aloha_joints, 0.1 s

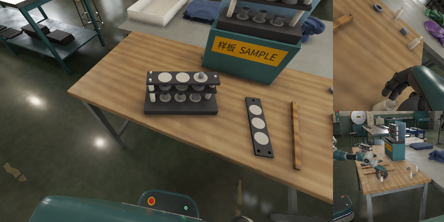R joints 122 105 -118 59 101 -58 -35, 325 -749 38, -2 1 -100, 97 -25 -2, 33, tips 15 23 124, 24 71 125, 6 71 125, -10 40 66, -21 39 59. Torso joints 615. Base. Camera 120 5 504, 54 10 -83, 17 -99 -1
[2.132, 1.832, -2.064, 1.033, 1.768, -1.006, -0.610, 0.34, 0.015, 0.023, 0.124, 0.024, 0.071, 0.125, 0.006, 0.071, 0.125, -0.010, 0.040, 0.066, -0.021, 0.039, 0.059, 0.615, 0.000, 0.000, 0.000]

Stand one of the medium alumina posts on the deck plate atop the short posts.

[2.132, 1.833, -2.062, 1.034, 1.767, -1.006, -0.609, 0.30, 0.015, 0.026, 0.124, 0.024, 0.069, 0.125, 0.006, 0.068, 0.125, -0.010, 0.040, 0.066, -0.021, 0.039, 0.059, 0.615, 0.000, 0.000, 0.000]
